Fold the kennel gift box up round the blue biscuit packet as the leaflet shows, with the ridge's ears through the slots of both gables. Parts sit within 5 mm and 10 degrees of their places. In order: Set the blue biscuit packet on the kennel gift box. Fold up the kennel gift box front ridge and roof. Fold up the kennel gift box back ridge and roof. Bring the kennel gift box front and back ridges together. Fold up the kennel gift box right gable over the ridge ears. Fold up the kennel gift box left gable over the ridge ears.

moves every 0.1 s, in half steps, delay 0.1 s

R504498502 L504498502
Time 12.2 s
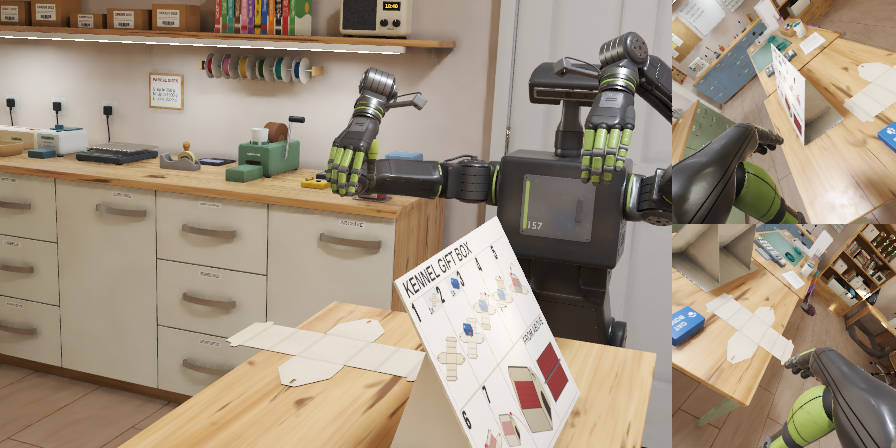C512 R518570679500600500458500409096t515488623i521606624m504606625r487607622l472604602e513575753 L613549613500600500542500591096t515512623i521394624m504394625r487393622l472396602e685540659

R504492502 L504494502
R502480501e501484498 L504482502e498484499
R502464501e500466500 L502464501e498466499
R504450502e500454500 L502450501e497454501
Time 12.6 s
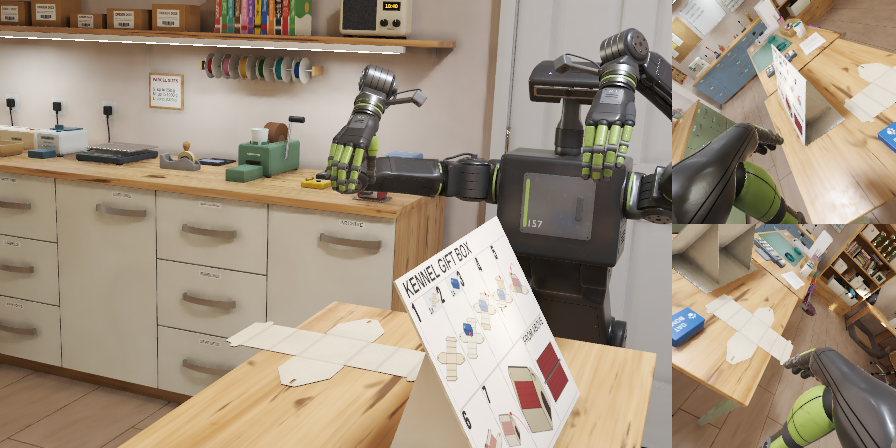C512 R518565679501600500458500409096t515488623i521606624m504606625r487607622l472604602e513571753 L613545613501600500542500591096t515512623i521394624m504394625r487393622l472396602e685536659

R504444502e502450496 L504446502e494452503
R504450500e503456495 L504450502e496456503
R504456500e501460498 L504456502e498460499
R502456501e501458498 L504456500e498458499
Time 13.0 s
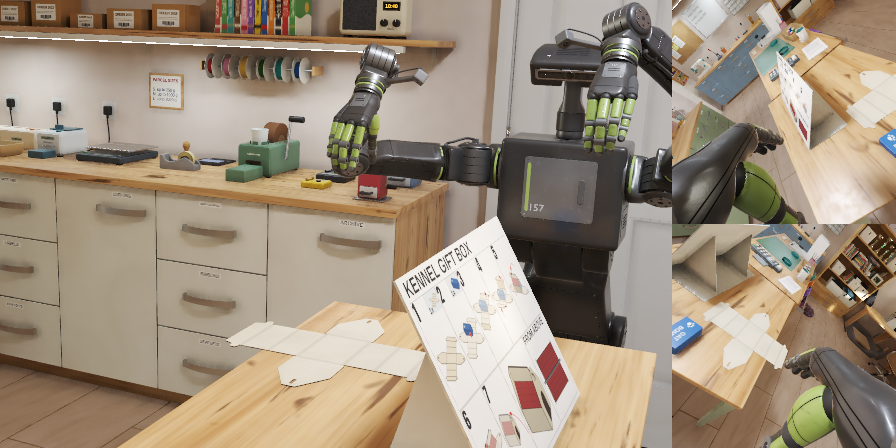C512 R518556679501600500458500409096t515488623i521606624m504606625r487607622l472604602e513563753 L613535613501600500542500591096t515512623i521394624m504394625r487393622l472396602e684529660

R502454501e500458500 L504456500e500458500
R504458502e500460500 L504458502e500460500
R504466502e498466504 L504466502e502466496
R504480502e498480504 L504482502e505478496
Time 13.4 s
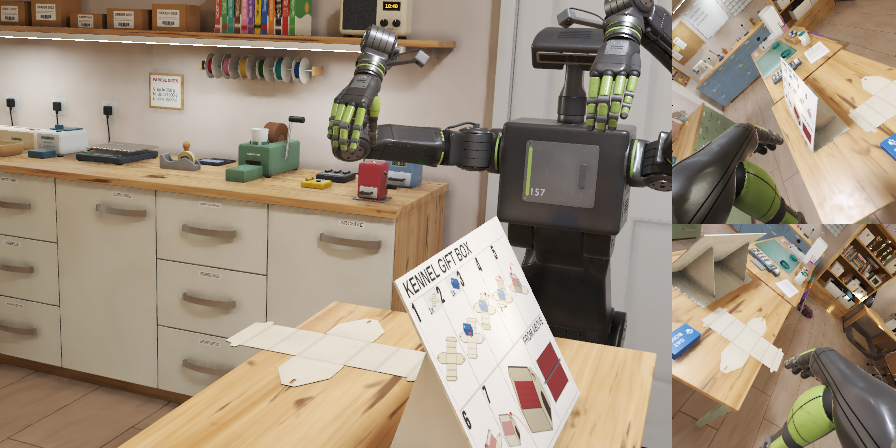C512 R518547679500600500458500409096t515488623i521606624m504606625r487607622l472604602e513554753 L613526613501600500542500591096t515512623i521394624m504394625r487393622l472396602e684520660

hold
hold
hold
hold
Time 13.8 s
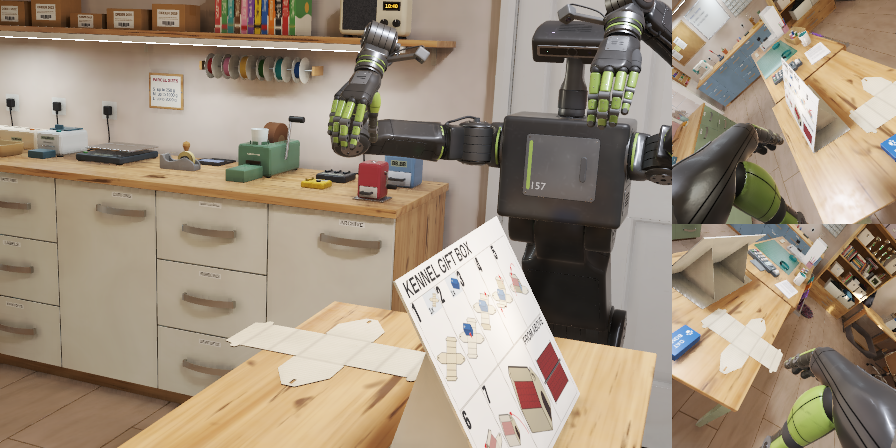C512 R518546679501600500458500409096t515488623i521606624m504606625r487607622l472604602e513551753 L613525613501600500542500591096t515512623i521394624m504394625r487393622l472396602e685517659

hold
B500499501
B500497502
B501494504
B501490507
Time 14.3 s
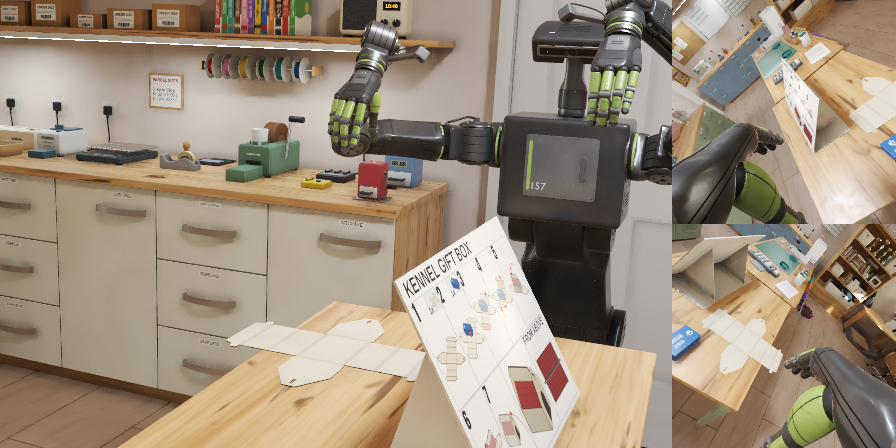C512 R518546678500600500459500409096t515488623i521606624m504606625r487607622l472604602e513551753 L614525613500600500542500591096t515512623i521394624m504394625r487393622l472396602e685517659

B501487509
B501484511
B502481513
R501498503 B503478515
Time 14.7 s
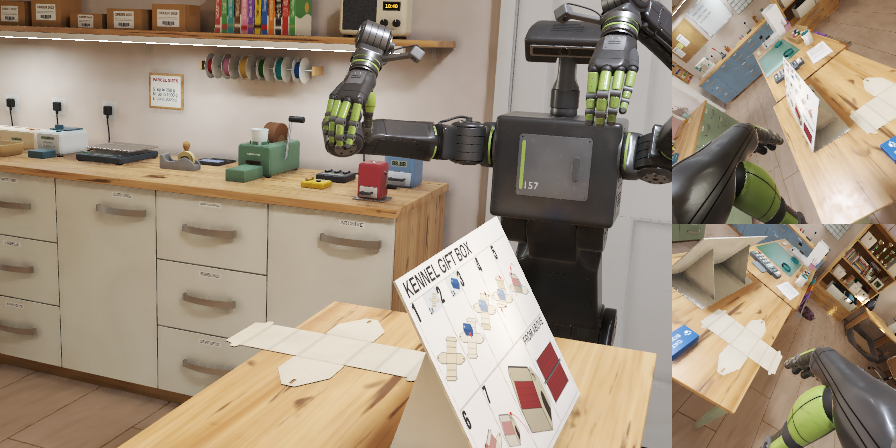C512 R514546677500600500461500408096t515488623i521606624m504606625r487607622l472604602e506551751 L612525614500600500539500592096t515512623i521394624m504394625r487393622l472396602e681517663

B503475517
B503473520
B503470522
B503467523
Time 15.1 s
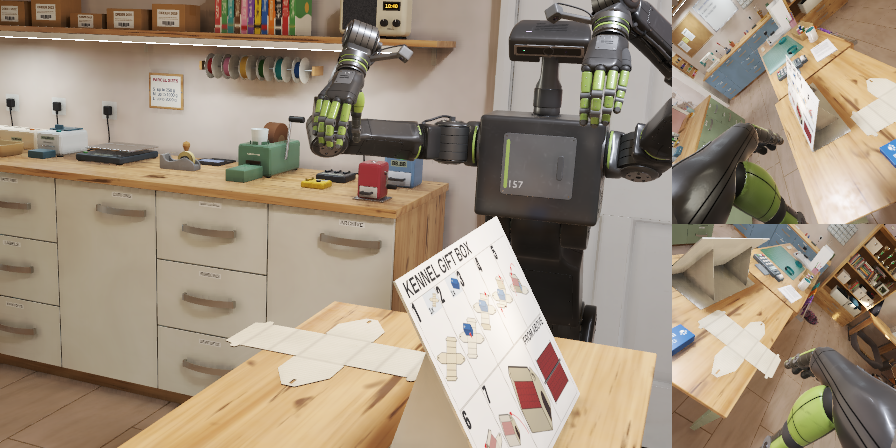C512 R509546674500600500466500406096t515488623i521606624m504606625r487607622l472604602e498551748 L610525616501600500535500594096t515512623i521394624m504394625r487393622l472396602e677517668

B504464525
B505462527
B505459529
B505457530
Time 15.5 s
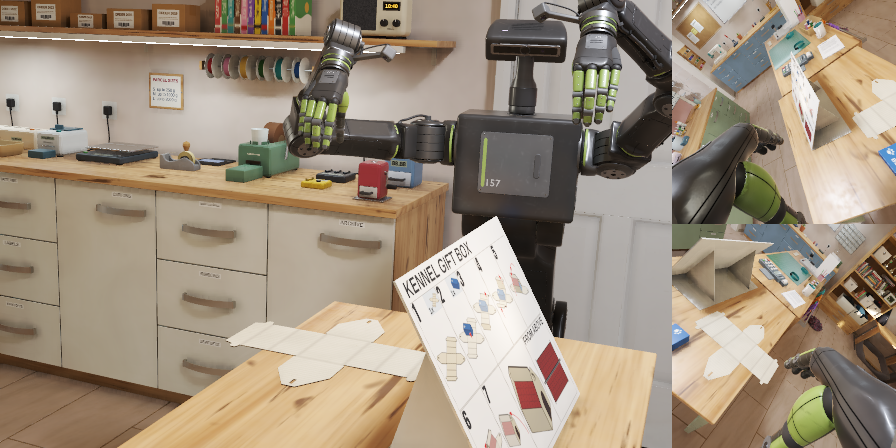C512 R500546668500600500474500403096t515488623i521606624m504606625r487607622l472604602e481551739 L606525619500600500527500596096t515512623i521394624m504394625r487393622l472396602e667517677

B505454532
B505452534
B506450535
B507448536
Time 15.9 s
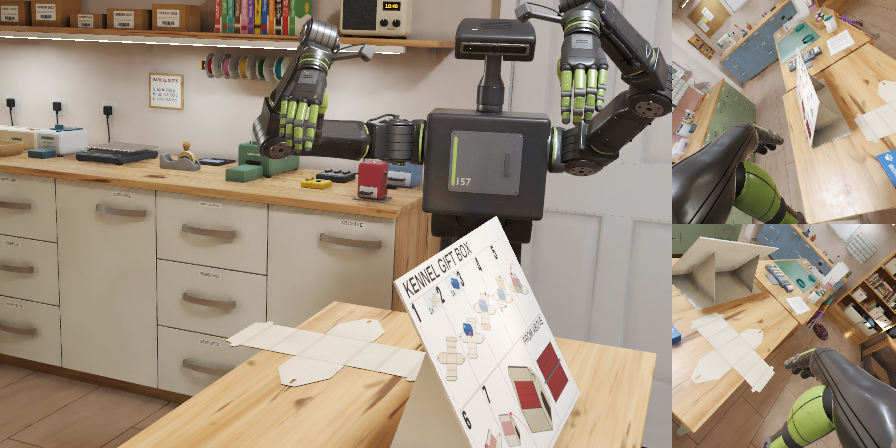C512 R491546660500600500484500401096t515488623i521606624m504606625r487607622l472604602e464551729 L600525622501600500517500599096t515512623i521394624m504394625r487393622l472396602e656517686

B507446538
B507444540
B507443541
B507441542
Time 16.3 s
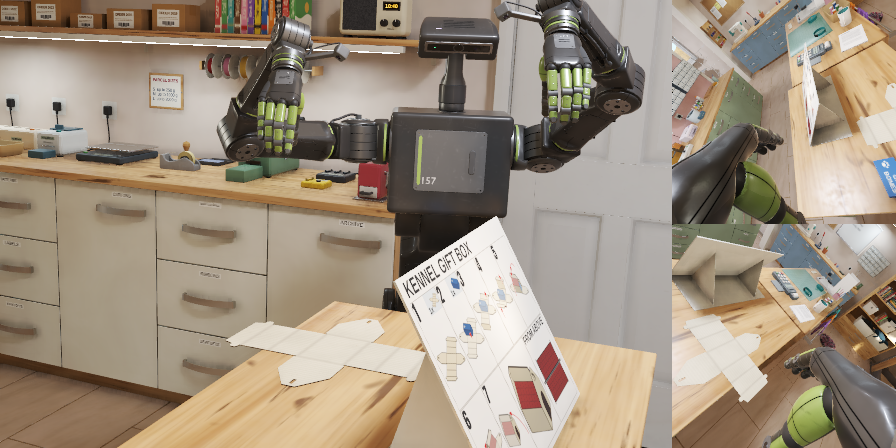C512 R482546651500600500494500400096t515488623i521606624m504606625r487607622l472604602e450551719 L595525624501600500507500600096t515512623i521394624m504394625r487393622l472396602e645517693

B507439542
B508437543
B508437545
B509436546
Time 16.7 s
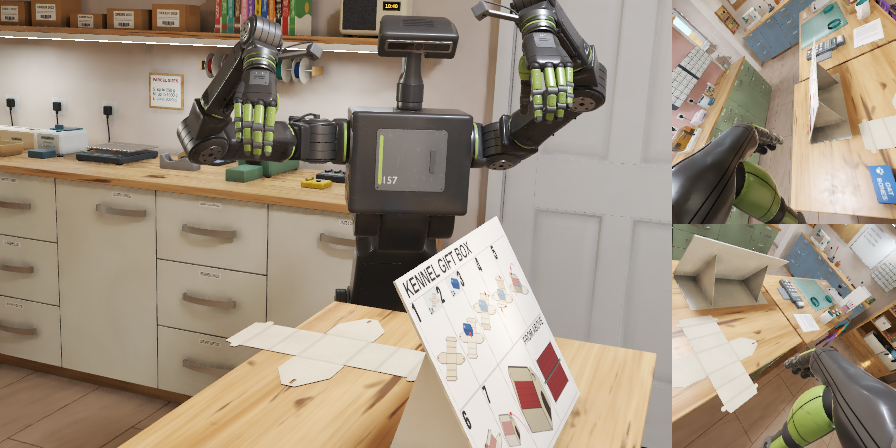C512 R470546637500600500508500400096t515488623i521606624m504606625r487607622l472604602e427551697 L586525627500600500493500600096t515512623i521394624m504394625r487393622l472396602e623517703

B509435546
B509434546
B508433547
B509432547
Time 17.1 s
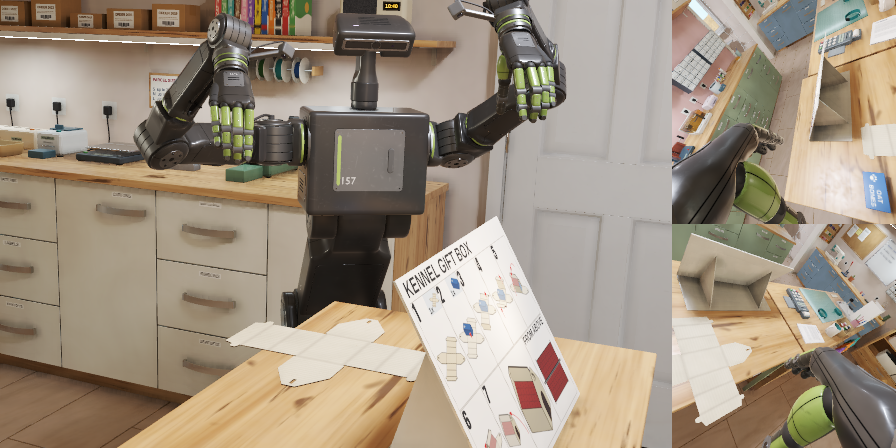C512 R463546624500600500520500402096t515488623i521606624m504606625r487607622l472604602e415551681 L579525627500600500480500598096t515512623i521394624m504394625r487393622l472396602e609517707

B509433548
B509432548
B509432548
B509431548
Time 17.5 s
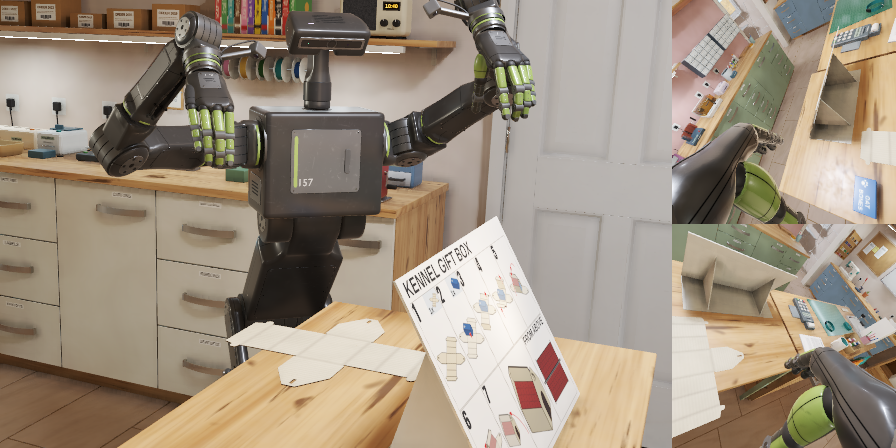C512 R455546607501600500534500406096t515488623i521606624m504606625r487607622l472604602e400551657 L569525628501600500467500594096t515512623i521394624m504394625r487393622l472396602e588517711

B509432548
B509433548
B509433548
B509433547
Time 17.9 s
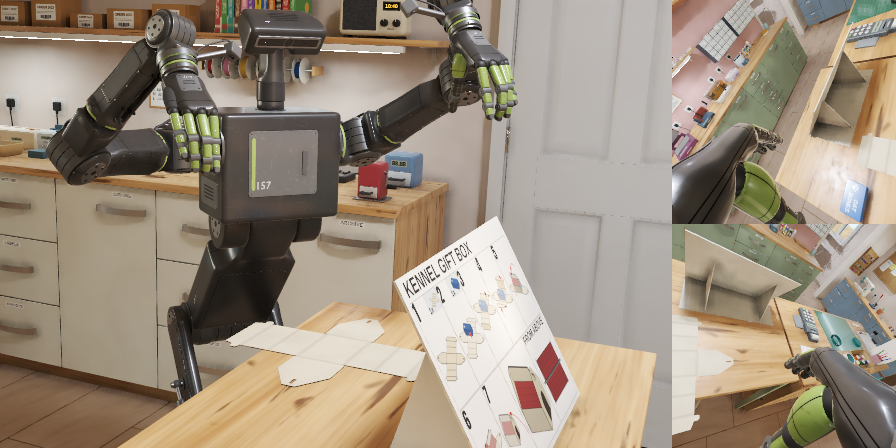C512 R451546590500600500547500412096t515488623i521606624m504606625r487607622l472604602e389551631 L561525626501600500453500588096t515512623i521394624m504394625r487393622l472396602e568517711

B509434546
B508434546
B508436545
B508437545
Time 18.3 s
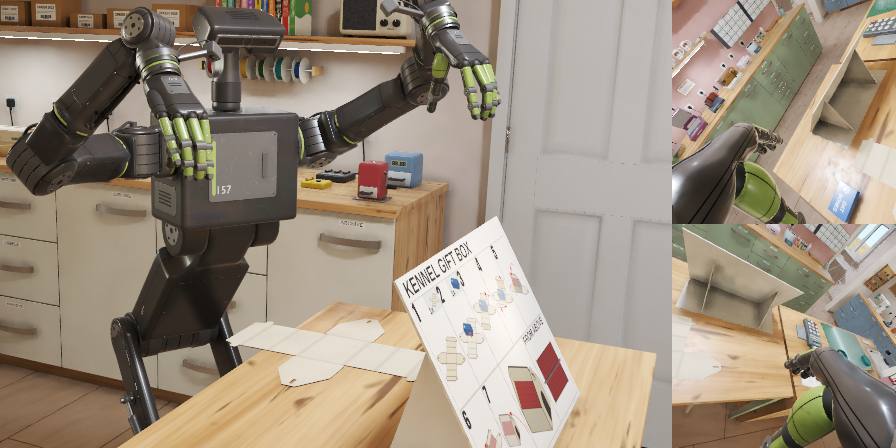C512 R449546570500600500561500421096t515488623i521606624m504606625r487607622l472604602e380551598 L552525623500600500440500580096t515512623i521394624m504394625r487393622l472396602e542517708

B508439544
B508440542
B508441541
B507442541
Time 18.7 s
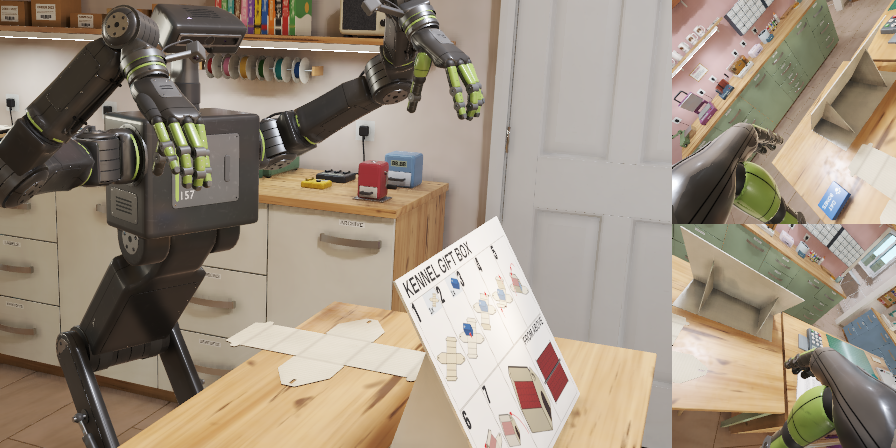C512 R449546556500600500569500428096t515488623i521606624m504606625r487607622l472604602e378551579 L545525621500600500431500573096t515512623i521394624m504394625r487393622l472396602e529517704

B507444539
B506446538
B506448536
L502498505 B506450535
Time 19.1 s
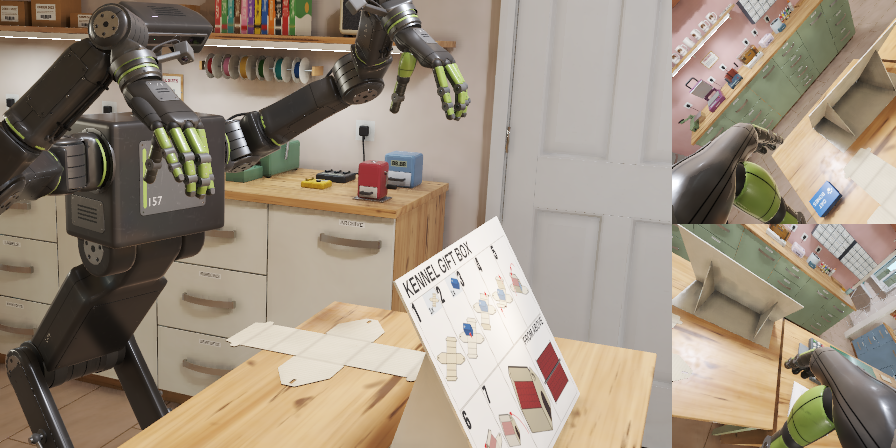C512 R451546541500600501577500437096t515488623i521606624m504606625r487607622l472604602e378551555 L539525617500600501423500564096t515512623i521394624m504394625r487393622l472396602e513517698

B506453534
B506455532
B505457530
B504459529
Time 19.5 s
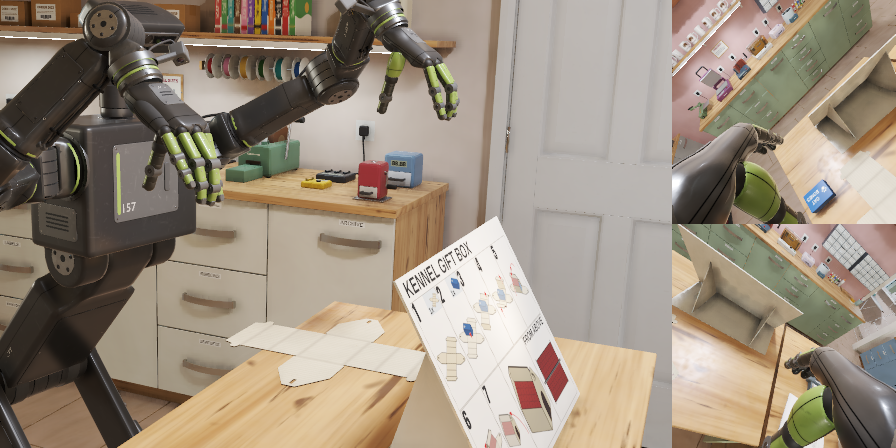C512 R455546529500600501584500445096t515488623i521606624m504606625r487607622l472604602e381551535 L534525613500600501417500556096t515512623i521394624m504394625r487393622l472396602e500517691

B504462527
B504464525
B504468523
B503471521
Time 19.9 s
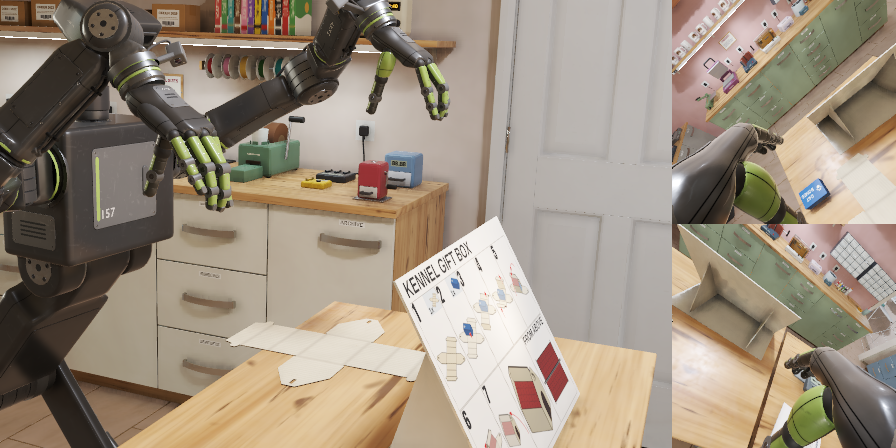C512 R459546518500600501588500453096t515488623i521606624m504606625r487607622l472604602e385551516 L530525609500600501412500548096t515512623i521394624m504394625r487393622l472396602e488517683

B503473519
B502476517
B502479514
B502482512
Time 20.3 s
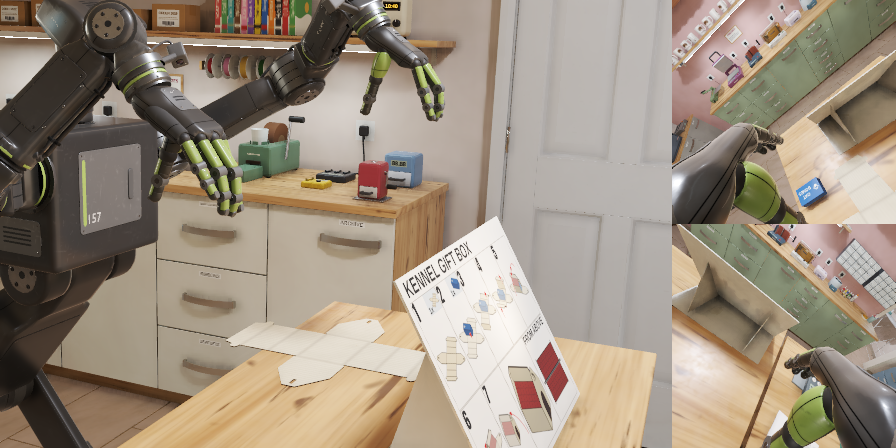C512 R462546512500600501591500458096t515488623i521606624m504606625r487607622l472604602e387551507 L528525607500600501410500543096t515512623i521394624m504394625r487393622l472396602e482517679

B502485511
B501488509
B501491506
B500494504
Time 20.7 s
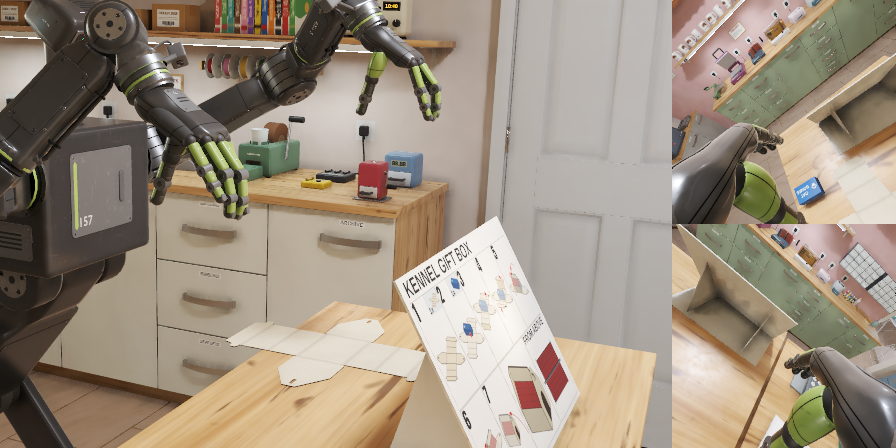C512 R464546508500600501592500461096t515488623i521606624m504606625r487607622l472604602e389551502 L527525605500600501408500540096t515512623i521394624m504394625r487393622l472396602e479517676

hold
hold
hold
hold
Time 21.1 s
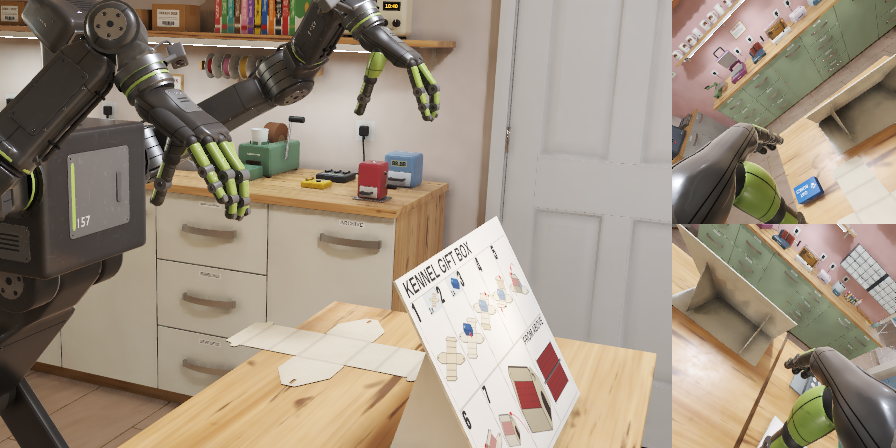C512 R464546508500600501592500461096t515488623i521606624m504606625r487607622l472604602e389551501 L526525605500600501408500540096t515512623i521394624m504394625r487393622l472396602e478517676

hold
hold
hold
hold
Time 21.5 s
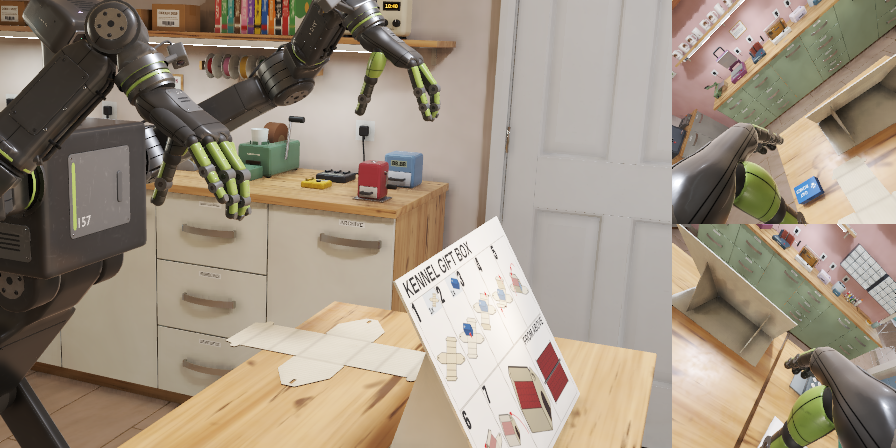C512 R464546508500600501592500461096t515488623i521606624m504606625r487607622l472604602e389551501 L527525605500600501408500540096t515512623i521394624m504394625r487393622l472396602e478517676

hold
hold
Ri499500500m500490500r500497501
Ri497500500m500466493r500476499l501488505
Ri495500500m501445471r501442481l505457504
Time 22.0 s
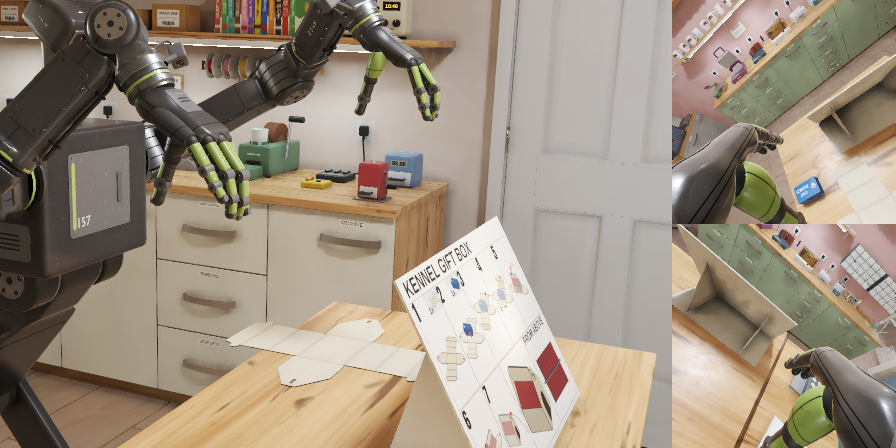C512 R464546508500600501592500461096t515488623i521606624m504601625r487605622l472604602e389551501 L527525605500600501408500540096t515512623i521394624m504394625r487393622l472396602e478517676

Ri495500500m502450457r502439455l507437481
Rm502471460r503460449l506449455
Rm501491479r502488463l502476457
Rm501497492l500498476
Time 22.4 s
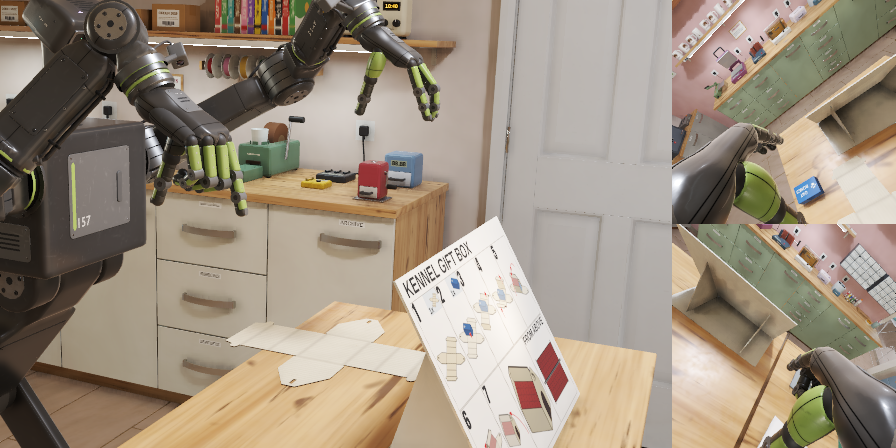C512 R464546508500600501592500461072t515488623i515605624m506544582r490540576l479538576e389551501 L527525605500600501408500540096t515512623i521394624m504394625r487393622l472396602e478517676

Rm500500495l501500494
Rr500500498l501500496
Rl501500498
Rm500500499l500500498
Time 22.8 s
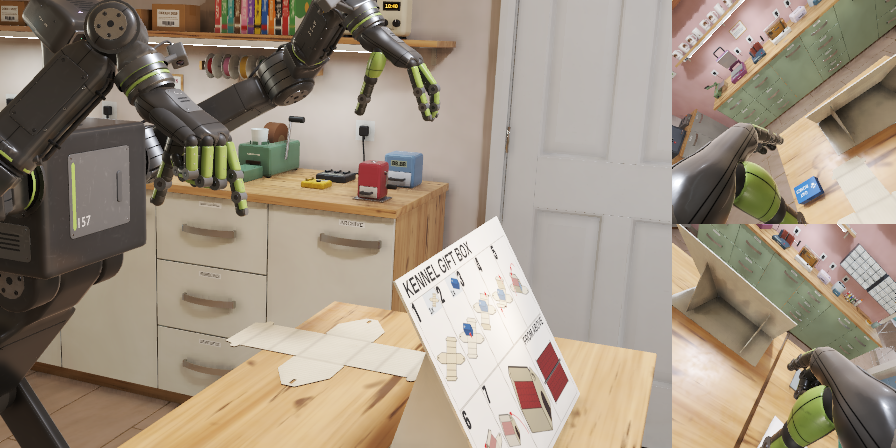C512 R464546508500600501592500461072t515488623i515605624m506544575r490540567l479538561e389551501 L527525605500600501408500540096t515512623i521394624m504394625r487393622l472396602e478517676

Rl500500499
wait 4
R506518535503500499500t500506502i500488502e492496498 L526528519t500496501i500505501m500505500r500505500l500503502
R517540566506500497500t500512501i500483498e484494496 L553556533
R522550578506502497500i500484497e496508498 L566570542i500506501m500505500r500505500l500503502
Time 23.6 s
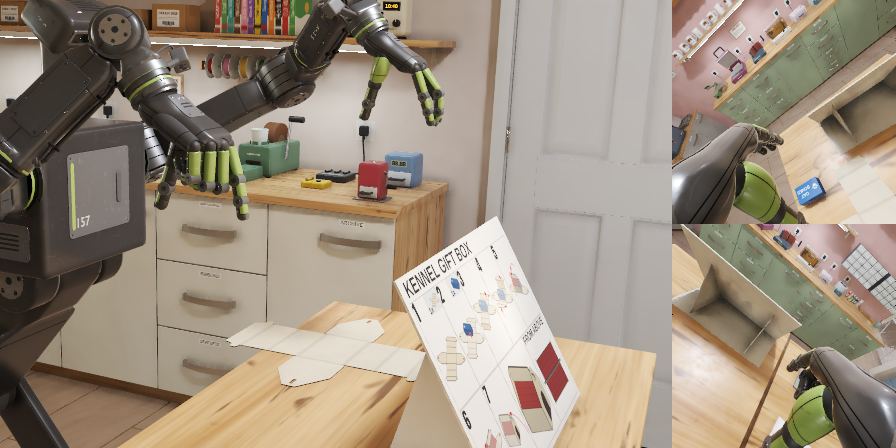C512 R465549512501600502592500461066t515490624i515599625m506544575r490540567l479539560e388551501 L530529607500600501408500540096t515510624i521397625m504396625r488396622l472397603e479518677

R520550577508502498500t500511499i500487488e511520501 L564568541t500495501m500501500r500503500l500503501
R516554568508500498500t500509495i501489485e511528501 L562570537t500486502i500507501m500502500
R511558556506500497500t500511489i500494490e504526500 L553570533t500494501i500502500
R507562542506500497500t500512483i500497493e499528497 L544570528498502499500t500489501i500506501m500504500
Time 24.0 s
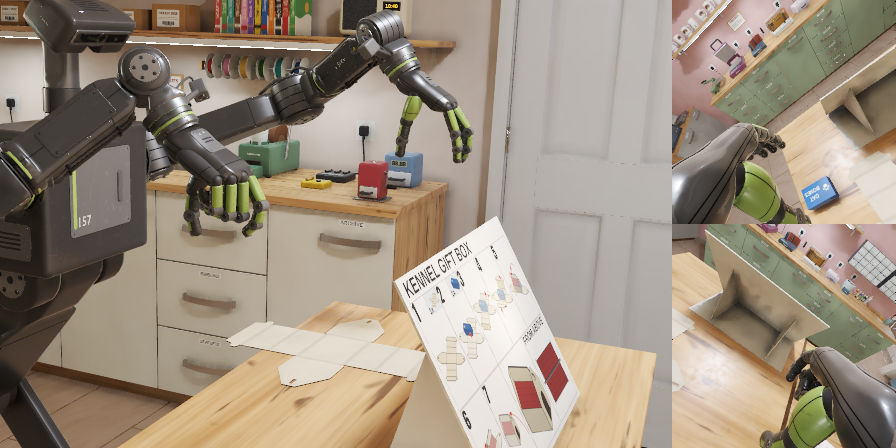C512 R469561528503600507592500460041t515506622i516579611m506544575r490540567l479539560e389554501 L545545615500600501408499540084t515501625i521404626m504399625r488400622l472401605e484527683

R505564532t500507489e497534501 L535570523t500507499i500496499m500501500l501502501
R504568527503500499500t500504492e496532500 L525574518t500507499
R505570525503500499500t499501500i500498499m500500499r500500499e492534498 L517576511
R505570521504500497500t500508499i501492498m500500497r500500497l500501498e491534500 L513578509
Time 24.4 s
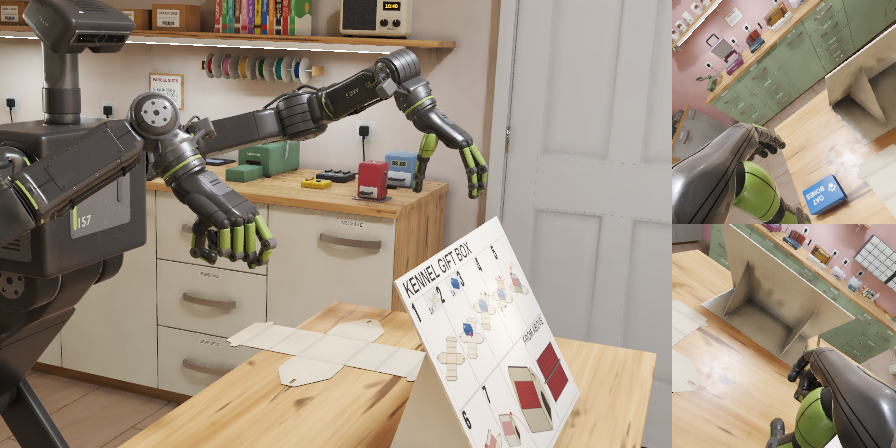C512 R471576535504599510592500460030t516515608i516578607m506544575r490540566l479539560e388560501 L552561619500600500409500541087t515504625i521402625m504401625r488400622l473403605e486536687

R503572520t500501499i500499500m500499500r500501500l500501500 L512578511
R503568520503502499500i500502500m500500501r500500501 L511572508
R501568519503502499500l500500501 L510580510
R501538514 L511578508
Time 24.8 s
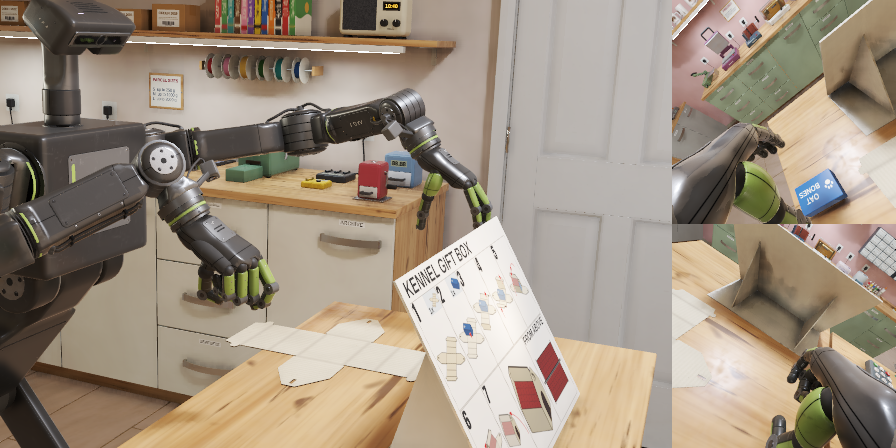C512 R472592539505599512591501459027t516517607i516576607m506543574r490540566l479539560e386567501 L555578621500600500409500541089t515505625i521401625m504401625r488400622l473403606e487545691

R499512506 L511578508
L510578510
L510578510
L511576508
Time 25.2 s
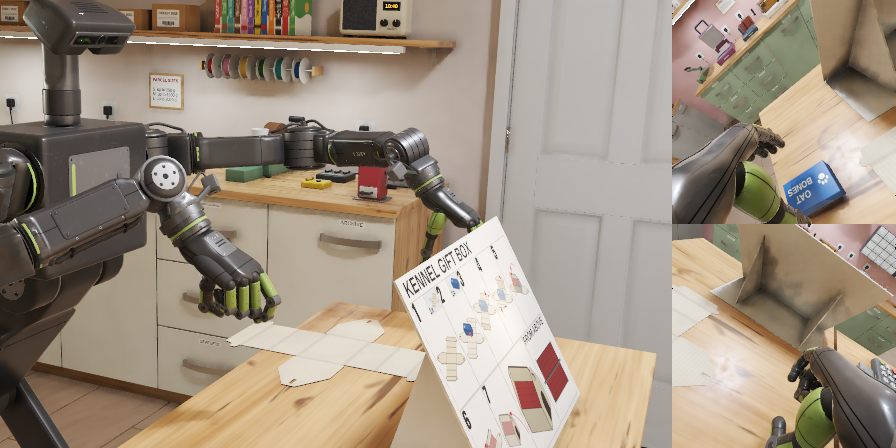C512 R472595540506599512591500459029t516517607i516577607m506544575r490540566l478539560e386570501 L558596622500600500409500541089t515505625i521401625m504401625r488400622l473403606e488553693

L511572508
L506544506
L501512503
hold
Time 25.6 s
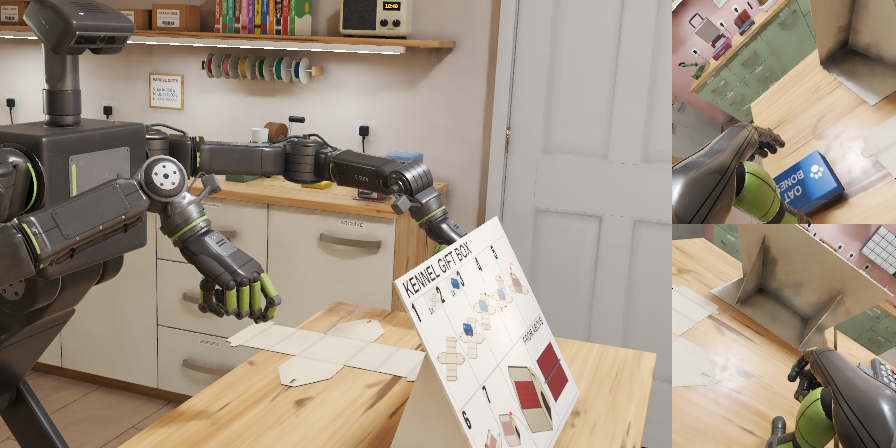C512 R473595540506599512591500459029t516517607i516577607m506544575r490540566l478539560e386570501 L560608624500600500409500541089t515505625i521401625m504401625r488400622l473403606e488560693

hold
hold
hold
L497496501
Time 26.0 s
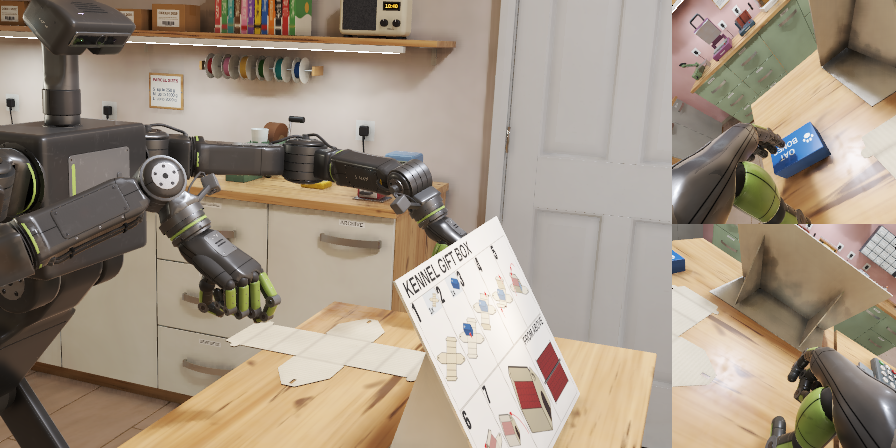C512 R472595540506599512591500459029t516517607i516577607m506544575r490540566l478539560e386570501 L560608624500600499409500541089t515505625i521401625m504401625r488400622l473403606e488560693

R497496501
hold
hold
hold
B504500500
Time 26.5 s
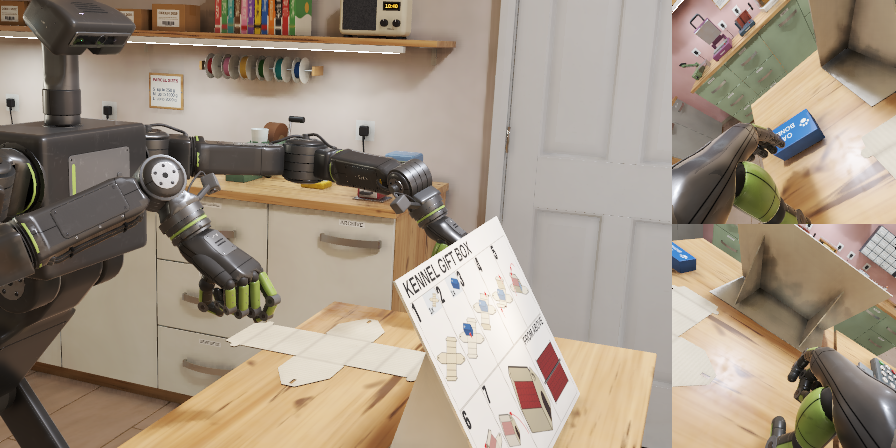C512 R472595540506599512591500459029t516517607i516577607m506544575r490540566l478539560e386570501 L560608624500600499409500541089t515505625i521401625m504401625r488400622l473403606e488559693

B514500499
B527500498
B537500498
B539500498
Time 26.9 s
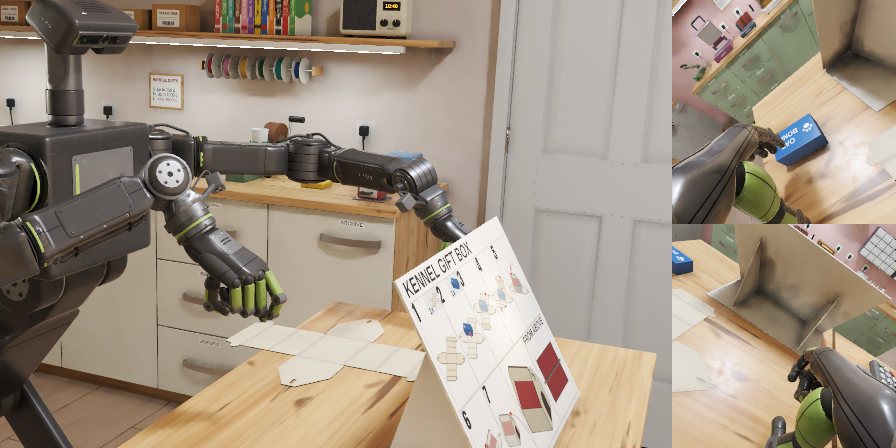C512 R476594538506599512591499459029t516517607i516577607m506544575r490540566l478539560e391570499 L564607621500600499409501541089t515505625i521401625m504401625r488400622l473403606e493560690

B534500499
B523500499
hold
hold
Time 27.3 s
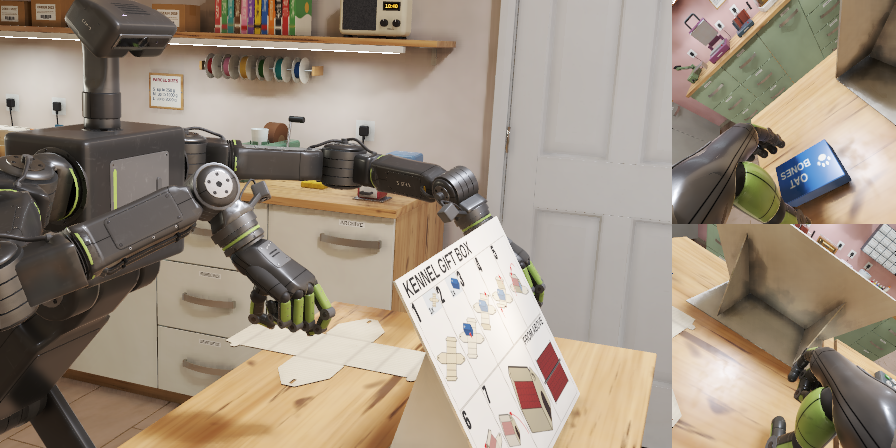C512 R492596531505599513591501459029t516517607i516577607m506544575r490540566l478539560e403570493 L580609614499600500409499541089t515505625i521401625m504401625r488400622l473403606e507559684

hold
hold
hold
hold
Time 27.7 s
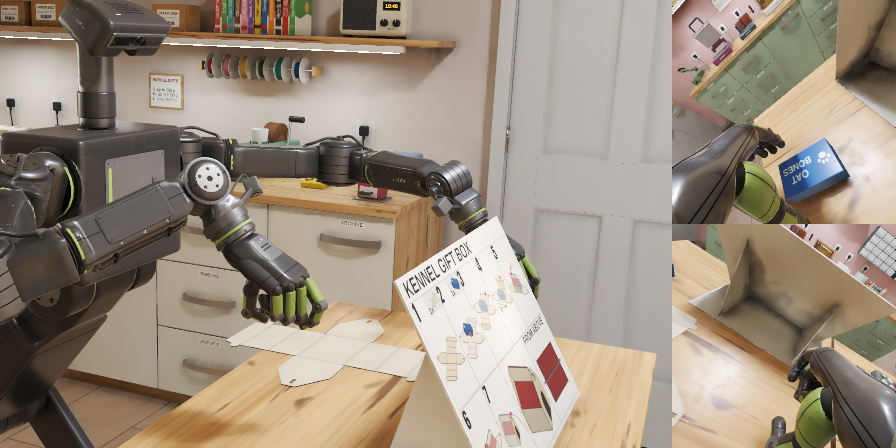C512 R489594532506599512591499459029t516517607i516577607m506544575r490540566l478539560e403570493 L577607615500600499409501541089t515505625i521401625m504401625r488400622l473403606e506559685

hold
hold
hold
hold
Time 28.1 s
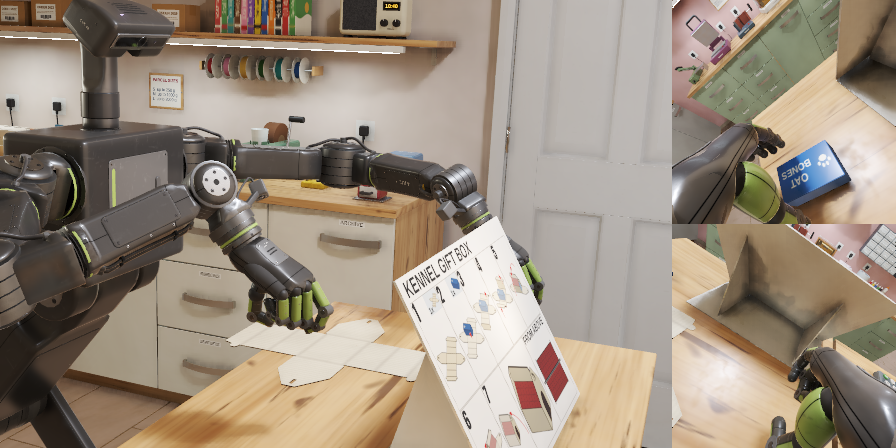C512 R490595531506599512591500459029t516517607i516577607m506544575r490540566l478539560e403570493 L578608614500600499409500541089t515505625i521401625m504401625r488400622l473403606e507559684

L499506481500506500500
L498514465500510500500
L496522469500510500500
L497526485501506498500
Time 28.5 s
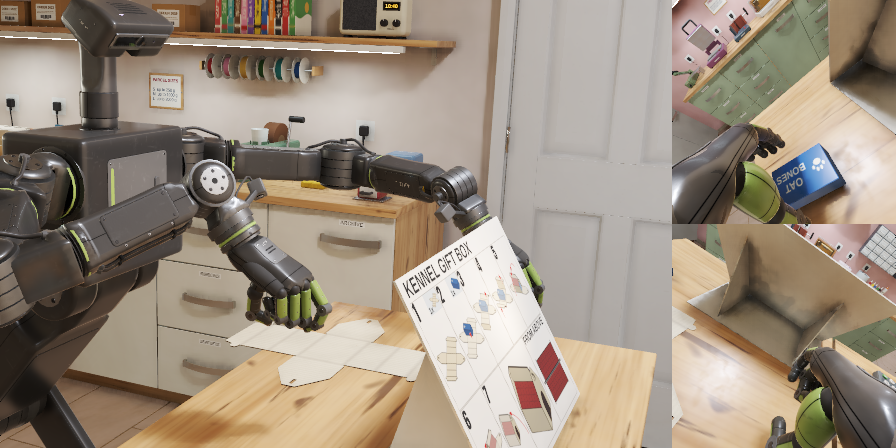C512 R490595531506599512591500459029t516517607i516577607m506544575r490540566l478539560e403570493 L578610610500600500411500546089t515505625i521401625m504401625r488400622l473403606e507561680

L497530496
L497534501
L499534502
L497534501
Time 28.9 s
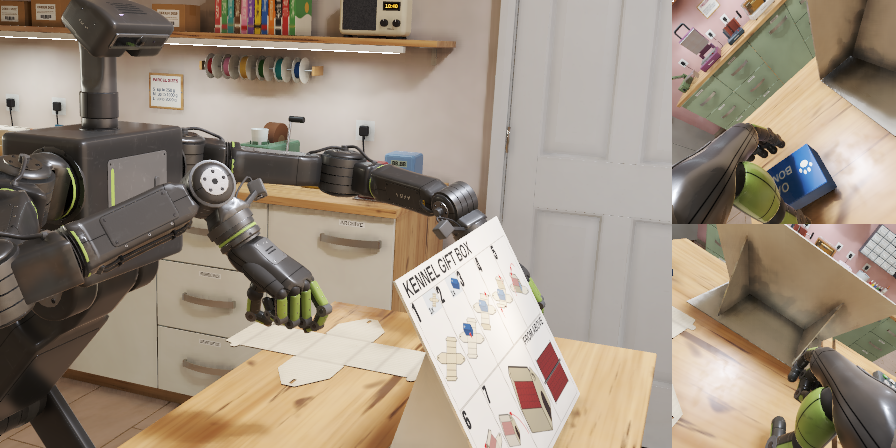C512 R490595531506599512591500459029t516517607i516577607m506544575r490540566l478539560e403570493 L578616608500600500412500547089t515505625i521401625m504401625r488400622l473403606e507563679

L497520501
hold
hold
hold
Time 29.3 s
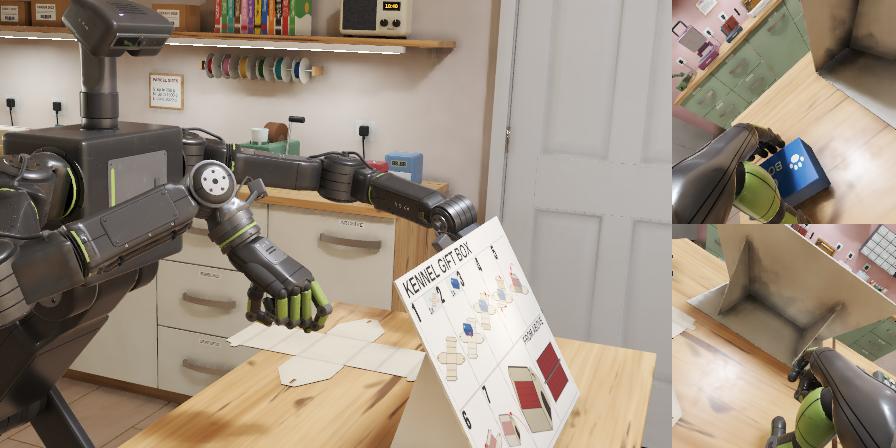C512 R490595531506599512591500459029t516517607i516577607m506544575r490540566l478539560e403570493 L578621608500600500412500547089t515505625i521401625m504401625r488400622l473403606e507566679

Lt500496500i500506500m500505500r500505500l500515504
hold
Li500506500m500505500r500505500
Lt500497499i500506500m500505500r500505500l500506500
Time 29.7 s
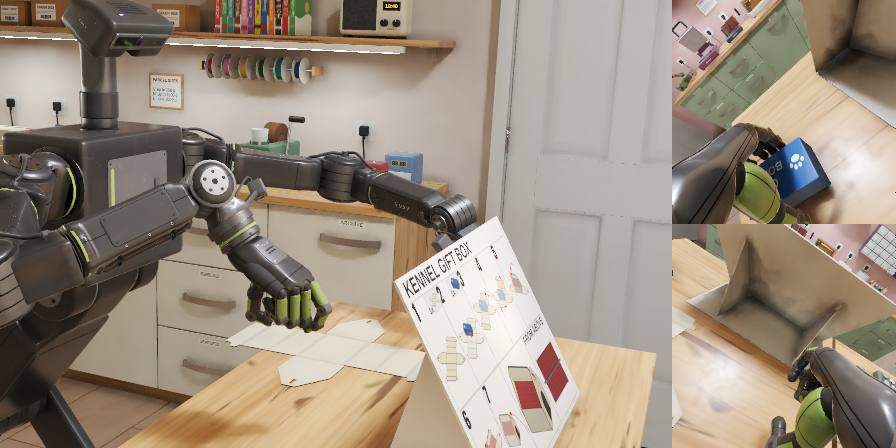C512 R490595531506599512591500459029t516517607i516577607m506544575r490540566l478539560e403570493 L578621608500600500412500547080t515502625i521407625m504406625r488405622l473417609e507566679

Lt500497500i500506500m500505500r500505500l500504500
Lt500496500i500506500m500505500r500505500l500504500
Lt500495500i500506500m500505500r500505500l500505500
Li500506500m500505500r500505500
